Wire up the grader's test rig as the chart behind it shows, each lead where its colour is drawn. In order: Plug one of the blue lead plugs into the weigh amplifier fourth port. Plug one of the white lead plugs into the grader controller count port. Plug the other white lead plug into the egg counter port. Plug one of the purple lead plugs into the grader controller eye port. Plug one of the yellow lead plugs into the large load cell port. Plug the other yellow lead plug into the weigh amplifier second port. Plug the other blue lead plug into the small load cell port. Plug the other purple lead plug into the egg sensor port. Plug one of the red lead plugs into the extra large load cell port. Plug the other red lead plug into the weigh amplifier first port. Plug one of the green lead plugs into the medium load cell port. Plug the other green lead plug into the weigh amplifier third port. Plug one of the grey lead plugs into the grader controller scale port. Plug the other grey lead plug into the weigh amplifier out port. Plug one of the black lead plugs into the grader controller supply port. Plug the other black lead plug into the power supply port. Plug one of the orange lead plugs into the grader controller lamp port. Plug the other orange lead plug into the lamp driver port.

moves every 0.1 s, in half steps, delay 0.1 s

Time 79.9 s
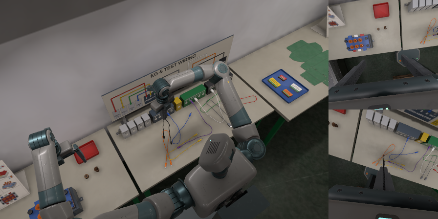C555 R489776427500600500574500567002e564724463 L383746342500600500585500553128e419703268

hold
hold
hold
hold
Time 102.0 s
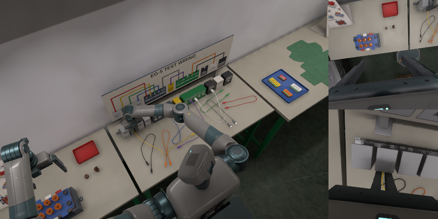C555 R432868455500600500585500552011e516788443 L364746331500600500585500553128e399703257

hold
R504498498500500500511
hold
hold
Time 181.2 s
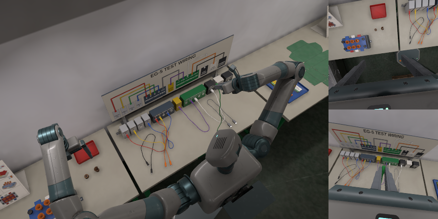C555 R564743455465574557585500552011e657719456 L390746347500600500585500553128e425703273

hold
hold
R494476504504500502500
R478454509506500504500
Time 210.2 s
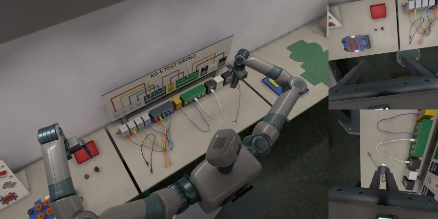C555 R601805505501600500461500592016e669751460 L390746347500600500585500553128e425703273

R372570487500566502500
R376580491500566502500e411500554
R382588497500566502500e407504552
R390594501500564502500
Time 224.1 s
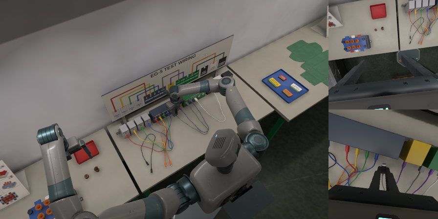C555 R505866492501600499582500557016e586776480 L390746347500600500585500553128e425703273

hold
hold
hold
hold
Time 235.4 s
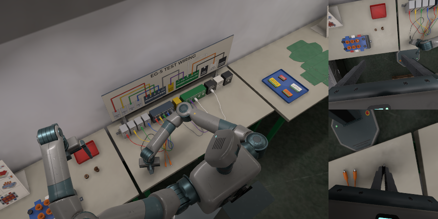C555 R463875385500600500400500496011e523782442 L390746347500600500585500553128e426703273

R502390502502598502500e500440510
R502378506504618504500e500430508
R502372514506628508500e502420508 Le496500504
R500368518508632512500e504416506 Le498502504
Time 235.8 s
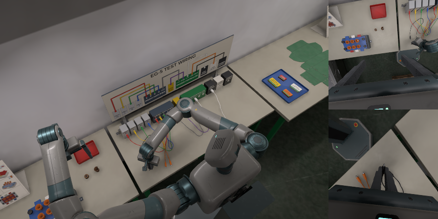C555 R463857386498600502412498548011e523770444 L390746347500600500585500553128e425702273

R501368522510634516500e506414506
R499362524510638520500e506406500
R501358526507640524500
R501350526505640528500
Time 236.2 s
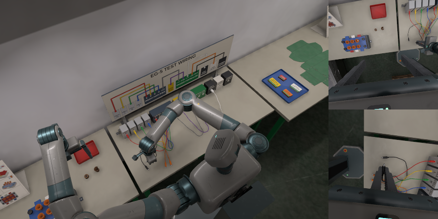C555 R463836390494599510471488595011e524755445 L390746347500600500585500553128e426703273

R499342528505636534500
R499334526507626538500
R499328526509612540500
R499324524509594540500e525374469
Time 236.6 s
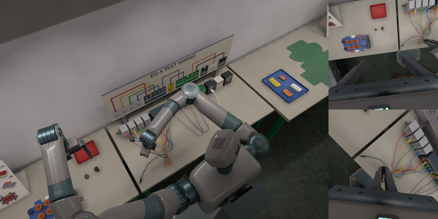C555 R462810394486597522546487588011e528737443 L390746347500600500585500553128e426703273

R499322524511576538500
R499320522513558536500
R500320520517540532500
R500320518521524529500
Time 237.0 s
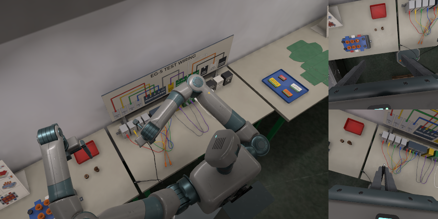C555 R461781398478591535580496559011e533717438 L390746347500600500585500553128e426703273

R500318516525514525500e547378437
R500318514528506521500e568352416
R500316514530504519500e576356408
R500316514530500519500e568384416
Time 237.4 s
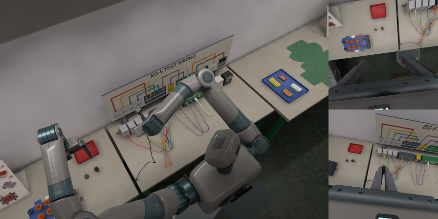C555 R461751402470581550585499552011e543694426 L390746347500600500585500553128e426702273

R510322518530500519500e559416437
R523334531528500519500e563436461
R549366545524500515500e572450492
R579414562516500510500e587468530
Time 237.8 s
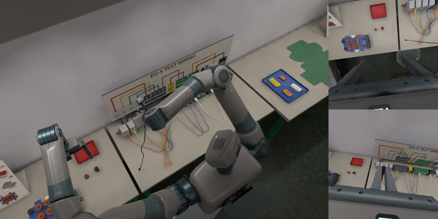C555 R462723405463569562585500552011e555682418 L390746346500600500585500553128e426702273

R602460570e595484560
R616490579e608488569
R618504579e621486561
R618510577e623494559
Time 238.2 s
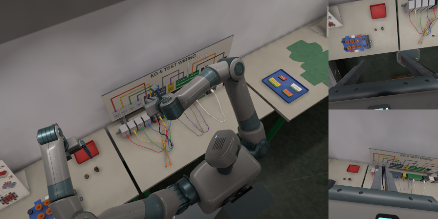C555 R478716417460564565585500552011e573678428 L390746347500600500585500553128e426702273

R618510575e619508561
R618510575e614522567
R618510577e614530567
R618512579e617536565
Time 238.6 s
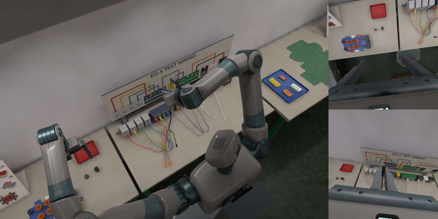C555 R496717429460564565585500553011e593681439 L390746347500600500585500553128e426703273

R616518577e615542561
R612526573496500498500e609548557
R603540562494502496500e599552552
R589558554492502494500
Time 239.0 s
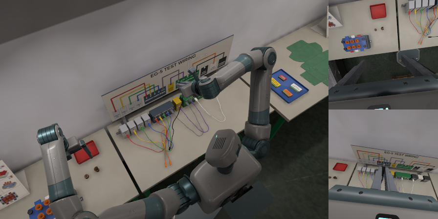C555 R515721442460565564585500553011e613688448 L390746347500600500585500553128e425703273

R575576544490502492500
R561586535488500492500
R549586527486500492500
R540578521488500492500
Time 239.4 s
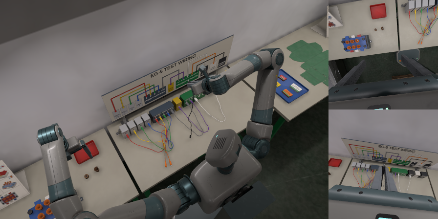C555 R527733449463570561585500552011e623698456 L390746347500600500585500553128e425703273

R530560513490500494500
R518536504
hold
hold
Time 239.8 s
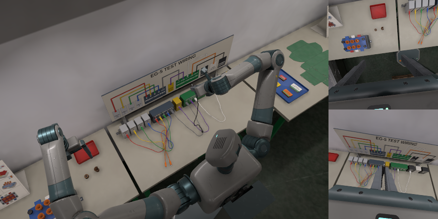C555 R531743452465574557585500552011e625702459 L390746347500600500585500553128e425703273

hold
R504498500
hold
hold
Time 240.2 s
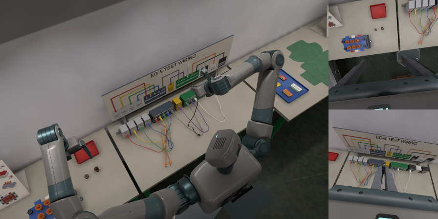C555 R531743451465574557585500552011e625702459 L390746347500600500585500553128e425703273

hold
hold
hold
hold
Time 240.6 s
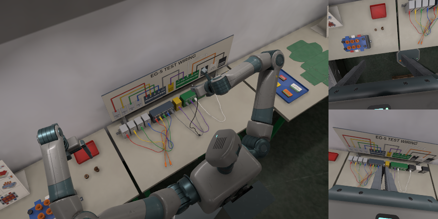C555 R531743452465574557585500552011e625702459 L390746347500600500585500553128e425703273

hold
hold
hold
R510476494502500502500
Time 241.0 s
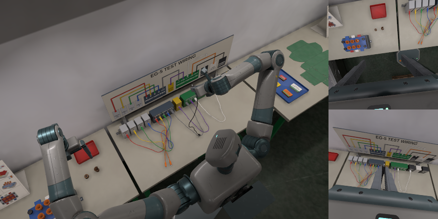C555 R531743452465574557585500552011e625702459 L390746347500600500585500553128e425703273

R520454488504500502500
R544438485e543482475
R570446490
R586500506494502498500
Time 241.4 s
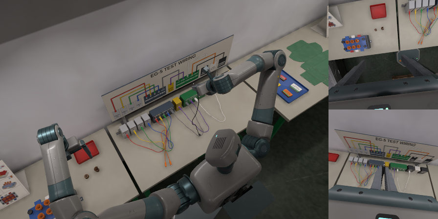C555 R534736450465573558585500552011e631700455 L390746347500600500585500553128e425703273

R593562528486502492500
R591608546478502487500
R587626558476500485500
R583628562474500485500
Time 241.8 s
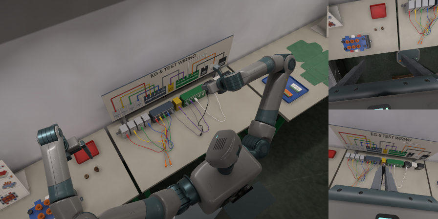C555 R549745455468579553586500552011e645713459 L390746347500600500585500553128e425703273

R583626564476500483500e586610516
R584624566476500483500e584608504
R582624568478500485500e578604496
R576626572476500485500
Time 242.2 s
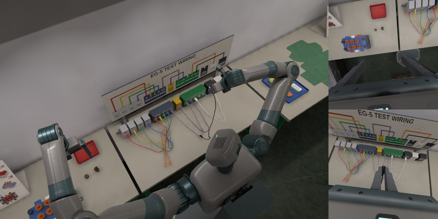C555 R562766466475588541585500552011e659731461 L390746347500600500585500553128e425703273

R568626576478500485500
R560628579478502485500
R552628581478502485500
R542628583480502486500
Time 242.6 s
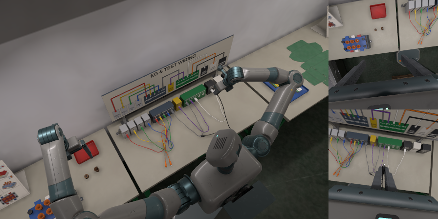C555 R573787478482594528585500552011e667746460 L390746347500600500585500553128e425703273

R534628585480500488500e500544508
R524630587480500488500
R518628590482500488500
R514628590482500488500
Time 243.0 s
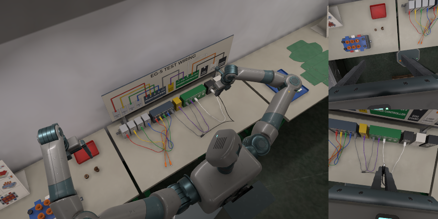C555 R578809492490598516585501552011e666753462 L390746347500600500585500553128e425703273

R510628590484500488500
R506626588484500490500
R502622588486500490500e429528542
R494618588488500492500
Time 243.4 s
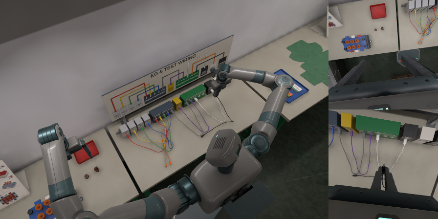C555 R580830507497600505585500552011e658759468 L390746347500600500585500553128e425703273

R486614588492500494500
R474608583
R466604581
R462596573
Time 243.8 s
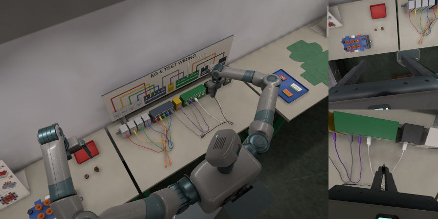C555 R578850522500600499585500552011e644766475 L390746347500600500585500553128e426703273

R465588563
R469574551
R473558539e434532518
R479536524
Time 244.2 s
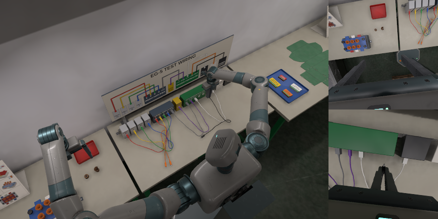C555 R573865532500600499585500552011e633773478 L390746347500600500585500553128e426703273

hold
hold
R500498500
hold
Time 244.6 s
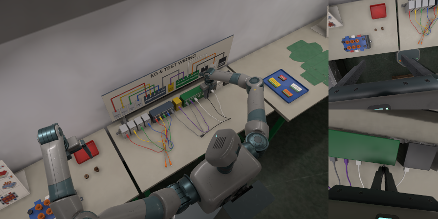C555 R571868534500600500585500552011e631774479 L390746347500600500585500553128e426703273

hold
R496496504
R492496510
R488496514
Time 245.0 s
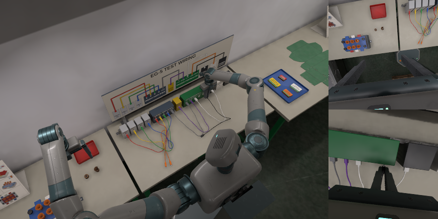C555 R571868535500600500585500552011e630774479 L390746347500600500585500553128e426703273

R490498514
R490498514
R492498512
R492496514
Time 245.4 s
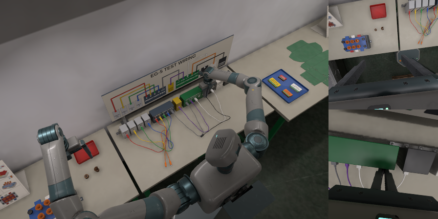C555 R569868537500600499585500552011e626775480 L390746347500600500585500553128e426703273

R492496516
R490496520
R489496522
R490496520
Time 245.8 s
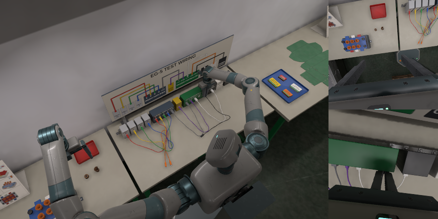C555 R568868538501600498585500552011e623776480 L390746346500600500585500553128e425703273

hold
hold
hold
hold
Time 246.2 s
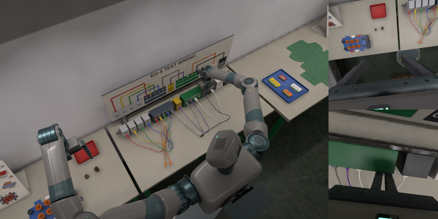C555 R568868538501600498585500552011e622776480 L390746346500600500585500553128e425703273

R498496506
R502496500
R502496498
R502496498
hold
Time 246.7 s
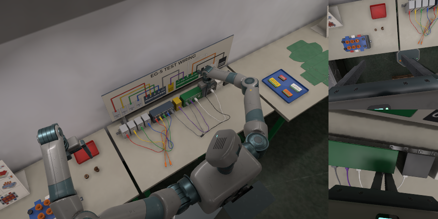C555 R568868538501600499585500552011e624775480 L390746347500600500585500553128e425703273

hold
hold
hold
R502496498
hold
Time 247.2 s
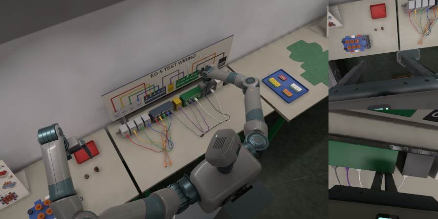C555 R568868538500600500585500552011e625775480 L390746347500600500585500553128e426703273

R502496496
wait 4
R502498498
hold
hold
hold
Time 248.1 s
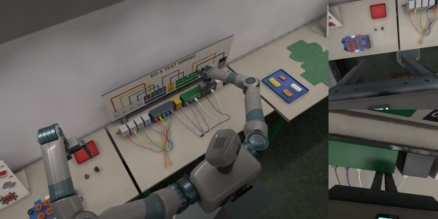C555 R568868538500600500585500552011e625775480 L390746347500600500585500553128e426703273

hold
R502498498
hold
hold
R502498498500500500511
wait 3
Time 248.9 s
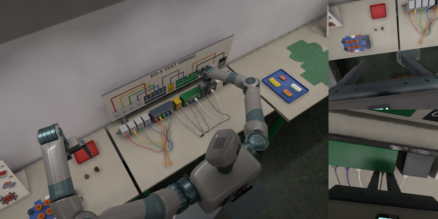C555 R568868538500600500585500552022e625775480 L390746347500600500585500553128e426703273

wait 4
R500498498
R500498496
hold
hold
hold
R506476492
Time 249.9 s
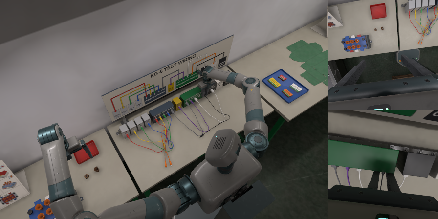C555 R568868538500600500585500552022e625775480 L390746347500600500585500553128e426703273

R512456482
R529444455500496500500
R548446425500486500504
R562460401500460500500e603470472
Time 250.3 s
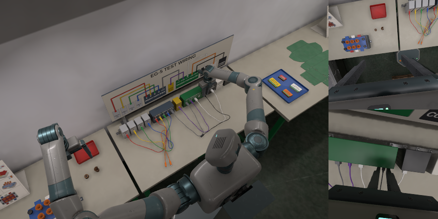C555 R570862534500600500585500553022e634771478 L390746347500600500585500553128e426703273

R569470392498434500504
R571480386498410500500
R571486386498396500504
R571488386498390498500
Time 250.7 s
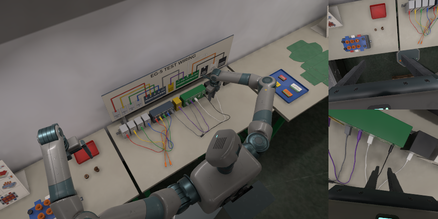C555 R581857517500600501560499580034e653768471 L390746347500600500585500553128e426703273

R571488388498388498505e591490450
R569488388498386498500
R569488388498388500503
R567488392498390500500
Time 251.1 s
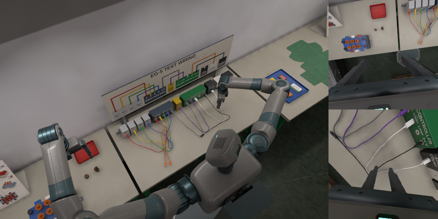C555 R592855499500600501501499600042e668767462 L390746347500600500585500553128e425703273

R564488397498398500500
R552490415498414500500
R540494433498434500500
R525496459498460500500
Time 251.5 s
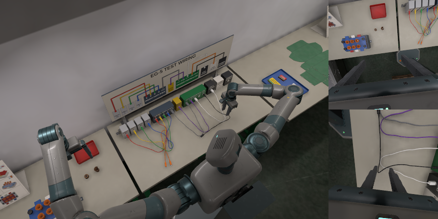C555 R602854483500600501448499585042e680767452 L390746347500600500585500553128e425703273

R513498478498480500503
hold
hold
hold
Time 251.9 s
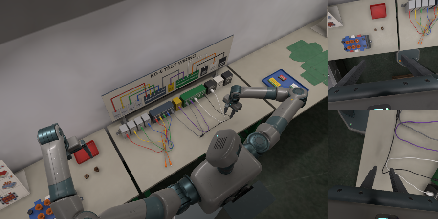C555 R604854479500600500437500578045e682768450 L390746347500600500585500553128e425703273

hold
hold
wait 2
B500496500
B500484500
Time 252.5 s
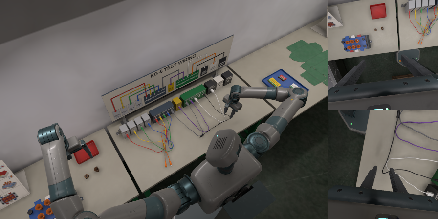C555 R604854479500600500437500578045e682768450 L390746347500600500585500553128e426703274

B499468500
R510502504500500500500 B498455500
B498448500
B499448500
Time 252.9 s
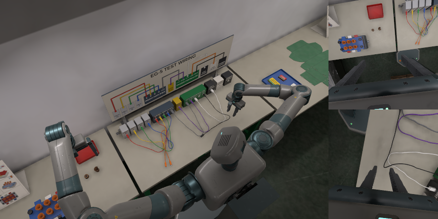C555 R616853486501600500437500578045e697768458 L402747354501600500585499553128e441702282

B499456500
B499471500
B499488500
hold
